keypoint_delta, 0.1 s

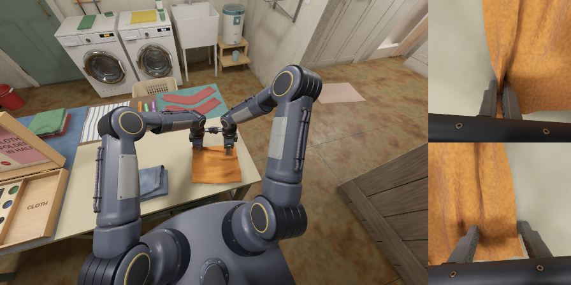R 72 721 453, 0 100 -4, 0 4 100, 58. L -79 721 452, 0 100 -4, -3 -4 -100, 7. Base. Head -16 56. Camera 1556, 0 83 56, 100 0 0

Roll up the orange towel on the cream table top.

R500498505500502503500500503 L500503499499500495499500504 B500500500
